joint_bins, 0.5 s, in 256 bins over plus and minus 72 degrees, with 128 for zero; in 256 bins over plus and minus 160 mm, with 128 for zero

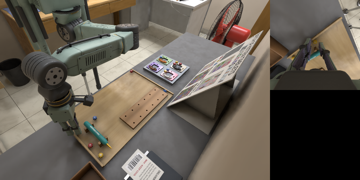R joints -18 100 79 95 -101 -100 45, 675 -261 59, 0 0 -100, -83 56 0, 24. Torso joints 569. Base. Camera 996 -302 520, -48 50 -72, 70 72 3

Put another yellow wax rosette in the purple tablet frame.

127 126 129 130 130 129 129 45 128 128 128 128
